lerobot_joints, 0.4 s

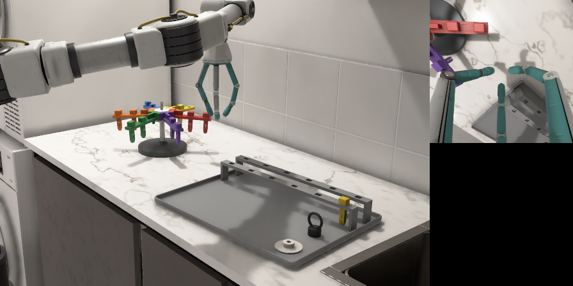R joints 103 32 -94 65 -84 95 -75, 655 -167 145, 2 -2 -100, 31 -95 2, 32, tips 0 -22 200, 20 11 200, -19 11 200. Torso joints 352. Base. Camera -357 -1445 588, 59 75 -31, 79 -62 0
{"j1.pos": 103.0, "j2.pos": 32.3, "j3.pos": -93.9, "j4.pos": 65.3, "j5.pos": -84.1, "j6.pos": 95.2, "j7.pos": -75.1, "grip.pos": 18, "thumb_x.pos": 0.0, "thumb_y.pos": -22.1, "thumb_z.pos": 199.7, "index_x.pos": 19.6, "index_y.pos": 10.9, "index_z.pos": 199.8, "middle_x.pos": -19.5, "middle_y.pos": 11.2, "middle_z.pos": 199.7, "t1.pos": 351.7, "forward.pos": 0.0, "left.pos": 0.0, "turn_left.pos": 0.0}

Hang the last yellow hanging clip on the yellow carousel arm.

{"j1.pos": 104.2, "j2.pos": 43.6, "j3.pos": -96.5, "j4.pos": 68.1, "j5.pos": -86.4, "j6.pos": 95.8, "j7.pos": -65.9, "grip.pos": 18, "thumb_x.pos": 0.0, "thumb_y.pos": -22.2, "thumb_z.pos": 199.7, "index_x.pos": 19.7, "index_y.pos": 10.8, "index_z.pos": 199.8, "middle_x.pos": -19.6, "middle_y.pos": 11.2, "middle_z.pos": 199.6, "t1.pos": 353.1, "forward.pos": 0.0, "left.pos": 0.1, "turn_left.pos": 0.0}
